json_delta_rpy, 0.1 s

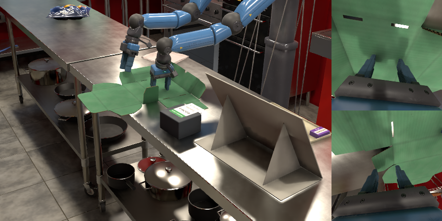R 724 -165 1039, 34 8 -94, 4 99 10, 49. L 646 26 988, -2 -25 -97, 99 -11 0, 60. Base. Camera 1586 1641 1801, -46 -77 -44, -86 52 0

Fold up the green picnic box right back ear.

{"right": {"position": {"x": -1.0, "y": -8.4, "z": -12.0}, "rotation": {"roll": 2.7, "pitch": -0.1, "yaw": 0.6}}, "left": {"grip": 0.65}}
